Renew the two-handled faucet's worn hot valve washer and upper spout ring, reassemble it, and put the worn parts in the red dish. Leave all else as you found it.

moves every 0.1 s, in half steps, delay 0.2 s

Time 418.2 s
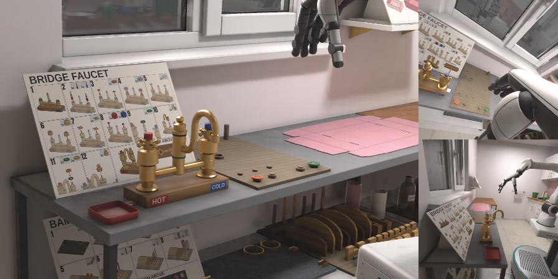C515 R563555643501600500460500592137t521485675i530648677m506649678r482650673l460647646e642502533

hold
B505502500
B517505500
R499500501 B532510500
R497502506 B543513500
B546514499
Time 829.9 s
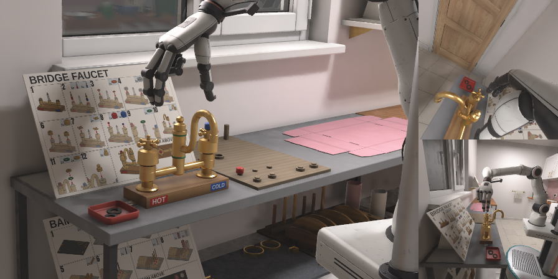C515 R488583647501600498414500449118t521496678i534635678m509635678r486557594l470556584e585509596

R548508551501532501500t500508499i500488500m500488500
R548510551501532501500t500510500i500488500m500488500
R548508551503534500500t500512500i500488500m500488500
R549510553501534499500t500512500i500488500m500488500
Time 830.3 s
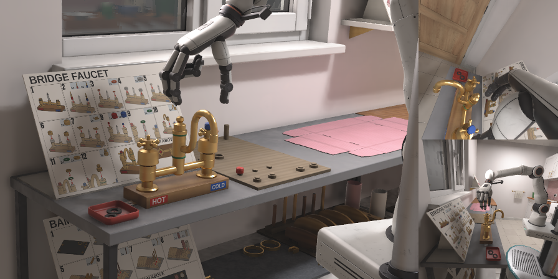C515 R499586659500600497404499473090t521506677i533617678m509617678r486557594l470556584e594505594

R552520553501532499500t500511500i500488500m500488500
R553536551503528500500t500511500i500488500m500487500
R552554544503520500500t500511500i500488500m500488500
R550572536503510500500t500511500i500495500m500494500
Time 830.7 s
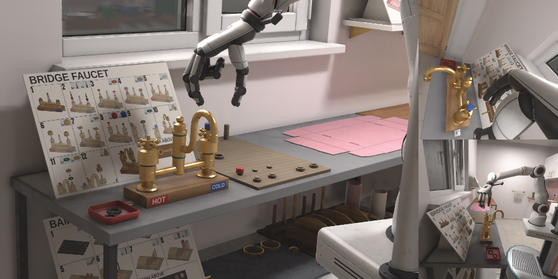C515 R510590670499600497400499498059t521521677i533601678m509601678r486557594l470556584e598504593

R544584530t500511500i500496500m500497500
R539584524t500511500
R533574518504500499500t500504499i500496499m500497499r500500499
R529560514t501516496i499490498m500491497r499501497l500500498
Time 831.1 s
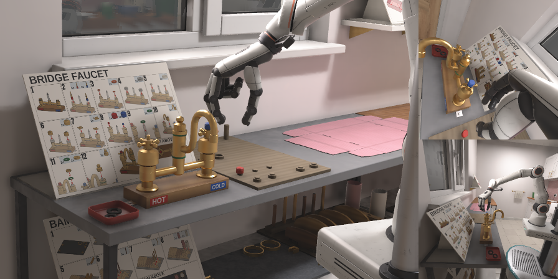C515 R520606678499600498400499505036t521535677i533592678m509592678r486557594l470556584e598506598

R521540508t500503500i501500500m500501500r499500500l500500501
R515526508t501509499i500498500m500498499r500500499l500500499
R507510502t500495502i500505501m500505501r500500502l500500501
Rt500496501r500500501
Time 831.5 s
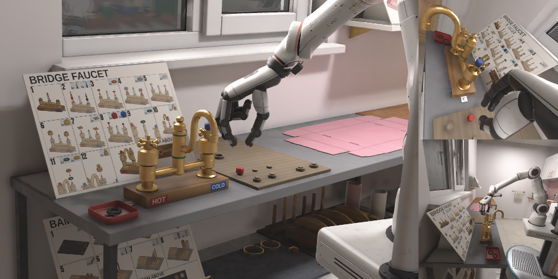C515 R525617680499600499400499505019t522546675i533586677m509586677r486557592l470556583e598507601

R501498499
hold
hold
hold
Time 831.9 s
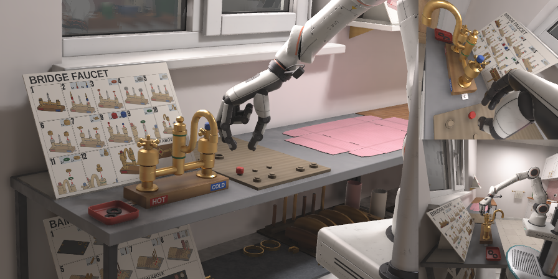C515 R526619681499600500400499505028t522542676i533591678m509591677r486557594l469556584e598507602

R500498497
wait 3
R502506496
R503516492
R502532487
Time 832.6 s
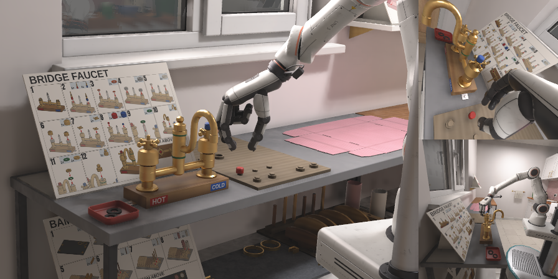C515 R525619681499600500400499505028t521542676i533591678m509591677r486557594l469556584e598507602

R502542487
R503548489
R502542493
R502532496
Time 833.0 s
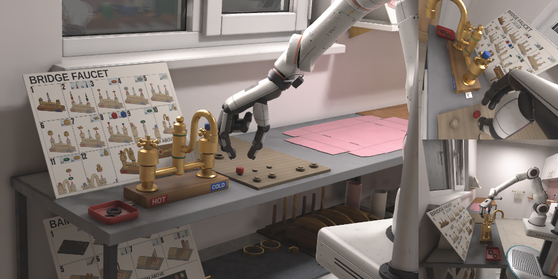C515 R525627678500600500400500505028t522542676i533591678m509591677r486557594l469556584e596508604

R503520497
R501508499
R501500499
hold
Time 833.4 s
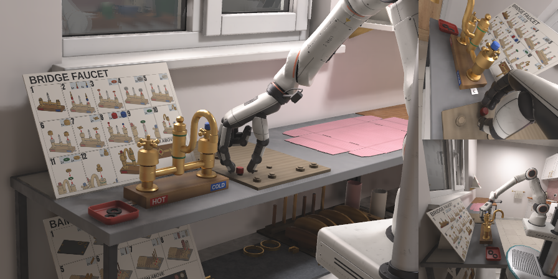C515 R525633678500600500400500505028t522542676i533591678m509591677r486557594l469556584e595510606

hold
Rt500505500i500496500m500496500
hold
Rt500505500i500495500m500496500
Rt500504500i500495500m500496500
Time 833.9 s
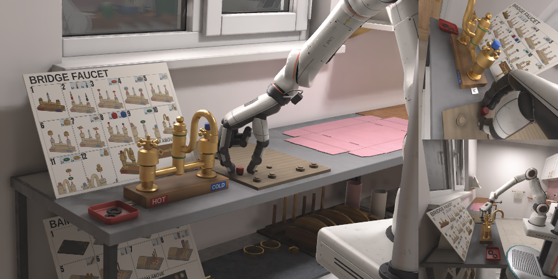C515 R525634678499600500400499505024t522544677i533589678m509589678r486557594l469556584e595510606

Rt500504500i500495500m500496500
Rt500504500i500495500m500496500
Rt500499500i501500500m500496500
Rm500496501
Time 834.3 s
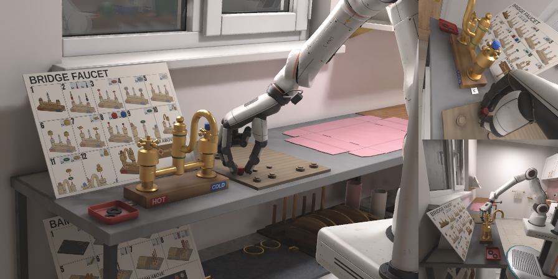C515 R525633678499600500400499505014t522549677i533583678m509584678r486557594l469556584e595510606

Ri500501499m500496500
Rm500495500
Rt500504499i499498500m500499499
Rt500508498i499496500m500499499r500500497l501500497
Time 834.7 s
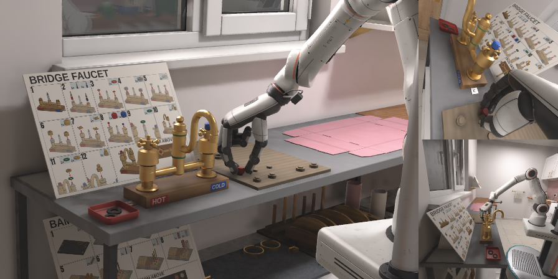C515 R525633678499600500400499505014t522547677i534584678m509579678r486557594l469556584e595510606

Rr500500496
Rt500506499m500498499r500500496l501501496
Rt501506499i499496499r500500496l501501496
Rt501507498i499495498m500497498r500500496
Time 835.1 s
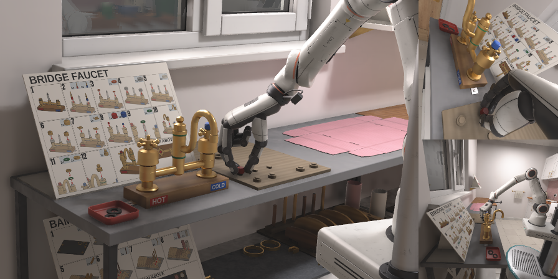C515 R525633678499600500400499505011t521549676i534583679m509579678r486557591l470556582e595510606

Rr500501496l500501497
R501492499r500501496l500501497
R501478499r500501496l500501497
R499456499
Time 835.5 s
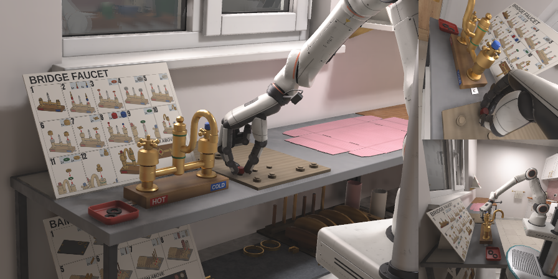C515 R525633678499600500400499505010t521549676i533582678m509579677r486557586l470557578e595510606

R496436496m500498500r500501497l500501497
R488420492
R478406488t501508498r499502498l500501498
R471402486t501509497m500497498
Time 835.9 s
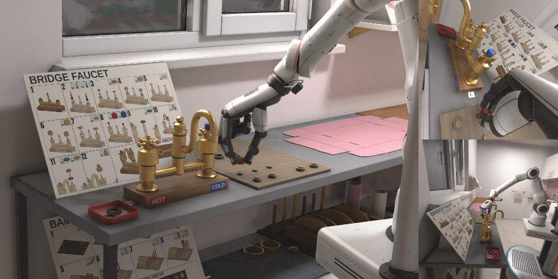C515 R524623677499600500400499505011t521549676i533582678m509579678r486558581l469559573e598507600

R469400485t501510497i499494498m500496498r499502499
R467402482t501510497r500502499
R461404476t501509498
R453420464t501510497
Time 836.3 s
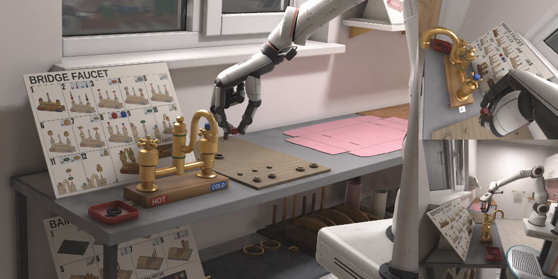C515 R518602675499600500400499505010t522550676i534583678m509579677r485560580l469559572e599504592

R442440447
R434466433t501509498m499497499
R430486425t501510498
R429494421t501510497
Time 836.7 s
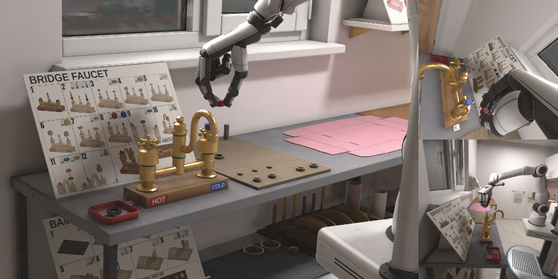C515 R506587666500600500400500505010t522550676i534583678m509579678r486561579l469559572e599503587

R432496421
R433498423
R432500421
R432502421
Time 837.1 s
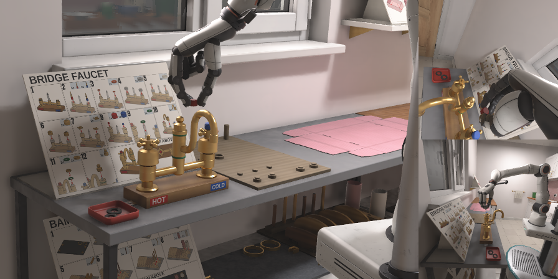C515 R490586650500600500400500505010t521550676i534583678m508579678r486561580l469559572e597502583

R432506421
R444520437
R465542459
R482550478
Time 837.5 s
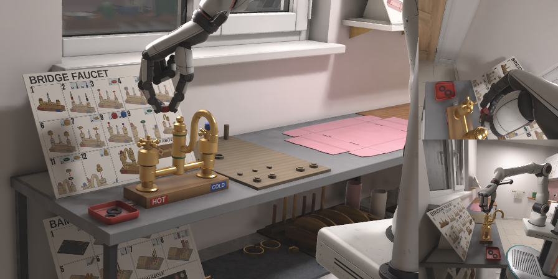C515 R474587633500600500400500505010t521550676i534583678m508579678r486561580l469559572e592503582

R495540491
R501522499
R504510502t501508498
Rt501506498i499495498m500498499
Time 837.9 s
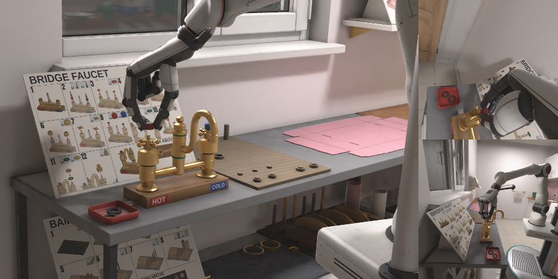C515 R470596629500600500400500505010t521550676i534583678m508579678r486561580l469559572e589504582

R503498500
hold
hold
R500502500
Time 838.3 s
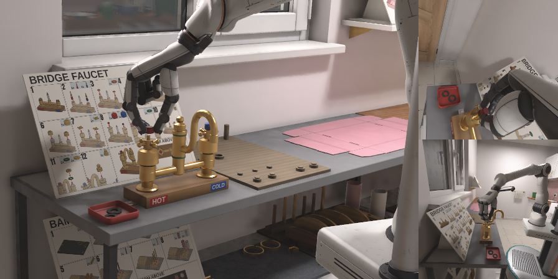C515 R470597629499600500400499505010t521549676i534582678m508579678r486561580l469559572e589504582

R499504501
R499504501
hold
R501500499
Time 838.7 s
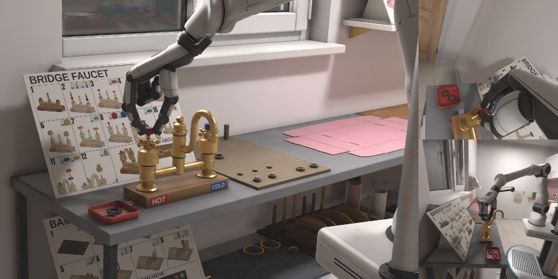C515 R470598630499600500400499505010t521549676i534582678m508579678r486561580l469559572e589504583

hold
R502500496
R504498496
R506498497
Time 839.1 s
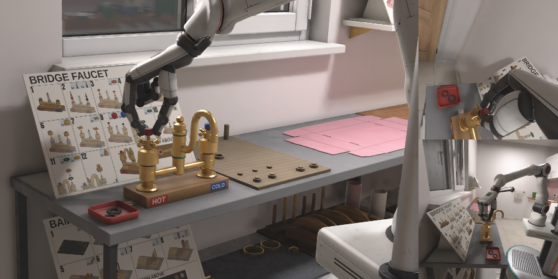C515 R469598629499600500400499505010t521549676i534582678m508579678r486561580l469559572e589504583

R506498500
R504500502
R504500502
R503500503
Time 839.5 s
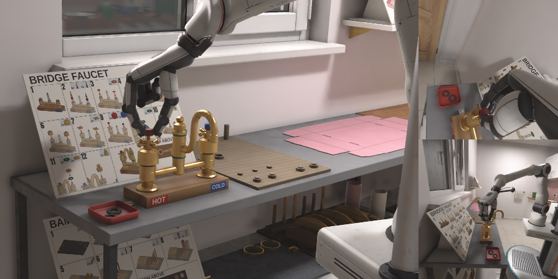C515 R470598629499600500400499505010t521549676i534582678m508579678r486561580l469559572e589504583

R500500503
hold
R501502499
R503506497
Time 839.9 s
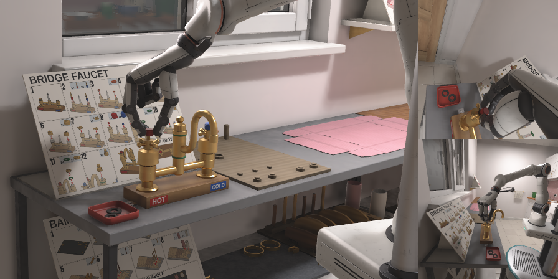C515 R470599630499600500400499505010t521549676i534582678m508579678r486561580l469559572e589504583

R503506497
hold
hold
R501500499t501508498i499494498
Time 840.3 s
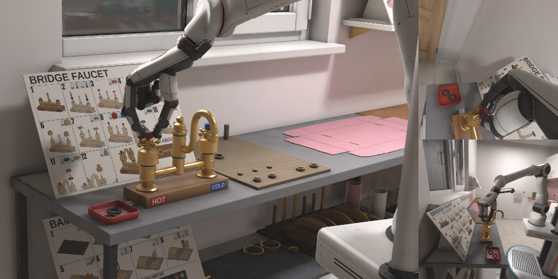C515 R470600629499600500400499505010t521549676i534582678m508579678r486561580l469559572e588504583

R501504499t501511497i499493498m500497499
R503506500t501512497i499492498
R503506500
R504510499t502513496i498492497m500496498
R503512497t502515496i498491497m500495498
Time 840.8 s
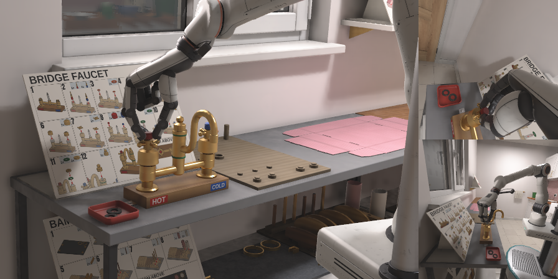C515 R470601629499600500400499505009t521550676i534582678m508578678r486561580l469559572e588504583

R503516497t503517495i498490497m500495498
R504518499
hold
hold
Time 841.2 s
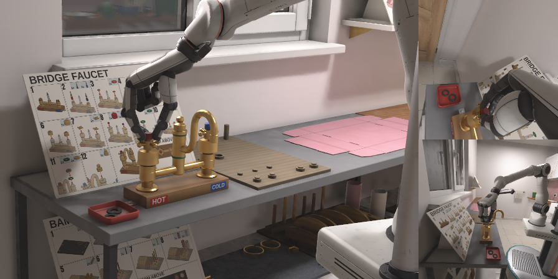C515 R470601629498600501400498505008t521550676i534581678m509577676r486561580l469559572e588504583

R504508499
R504500499
R504496499
R504492499
hold
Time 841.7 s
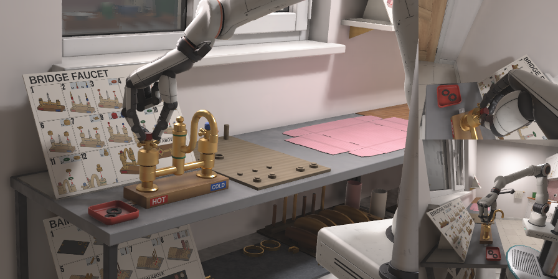C515 R470601629499600500400499505009t521550676i534581678m509578677r486561580l469559572e588504583

Rt503515495m500496498
Rt503517495i497489496m500495498
hold
R503498500
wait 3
R501496499t503514495i498491496m500496498
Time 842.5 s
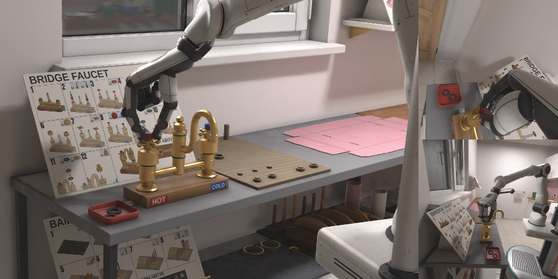C515 R470601629499600500400499505009t521550676i534582678m509578678r486561580l469559572e588504583

R501494499t501506498i499496498m500498499
Rt500499500i500501500m500501500
Rt500499500
Rt500499500i500501500m500502500
R503492497t500498500i500502500m500502500
R503482497t500496500i500504500m500505500r500500501l500500501
R503470500t500491500i500509500m500514500r500500504l500499502
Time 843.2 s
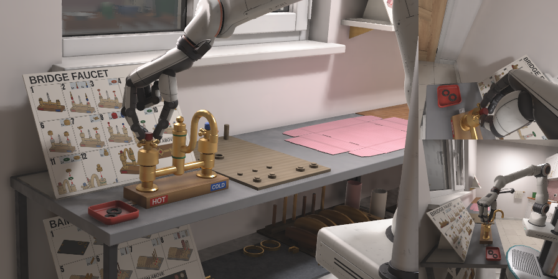C515 R470600629499600500400499505014t521548677i534584678m509581678r486561580l469559572e588504583

R504448502t500487500i500513500m500518500r500497508l501497507
R506428503t500484500i500516500m500518500r500498505l501498504
R512412508499498499500t500483500i500517500m500516500r500497507l501498507
R521402516t500487500i500513500m500512500r500498507l501499506
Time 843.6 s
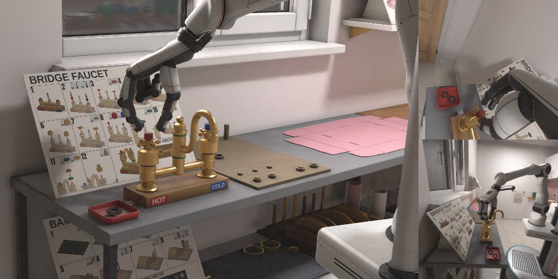C515 R470592629499600500400499505040t521536677i534596678m509597678r486559586l469557577e591503581

R532404528r500498505
R543410537r500500503
R551420546l500500501
R556428552
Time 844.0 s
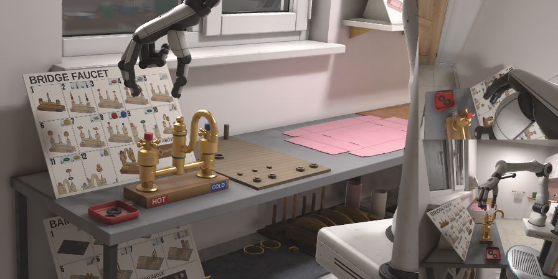C515 R475572634499600500400499504070t521521677i534611678m509612678r486557593l470556584e595502580

R553438549
R547448541
R533466529
R522478521
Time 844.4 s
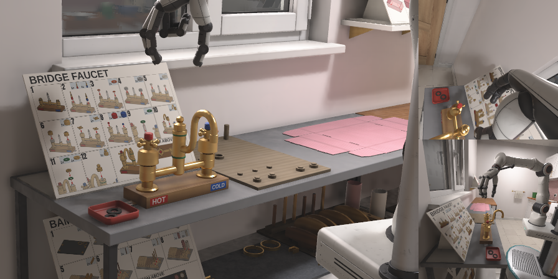C515 R486557644499600500400499504071t521520677i534611678m509612678r486557594l469556584e599501581

R511490509
hold
hold
hold
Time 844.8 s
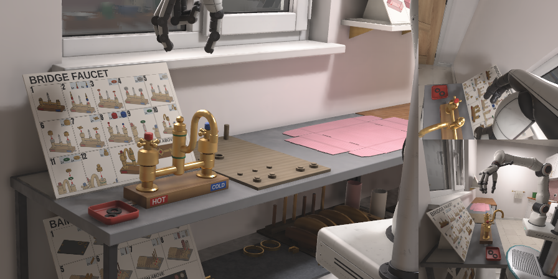C515 R490553647499600500400499504071t521520677i534611678m509612678r486557594l469556584e599502582

hold
R506500500
hold
hold
hold
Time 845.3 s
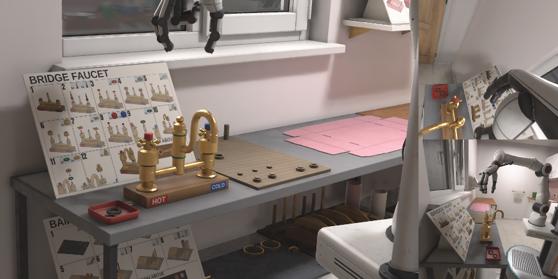C515 R490553647500600500400500504071t521520677i534611678m509612678r486557594l469556584e599502582

hold
hold
hold
hold
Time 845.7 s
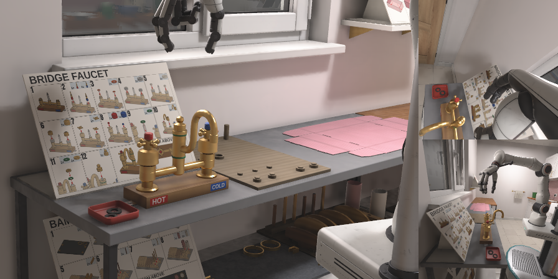C515 R490553647500600500400500504071t521520677i534611678m509612678r486557594l469556584e599502582

R503498500
hold
hold
hold
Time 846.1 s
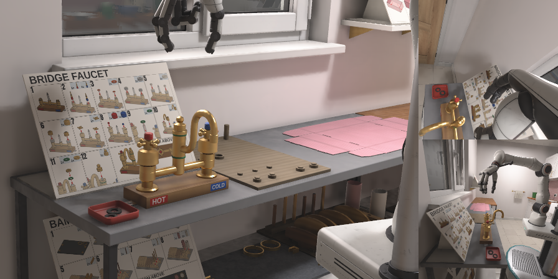C515 R490553647500600500400500504071t521520677i534611678m509612678r486557594l469556584e599502582

done
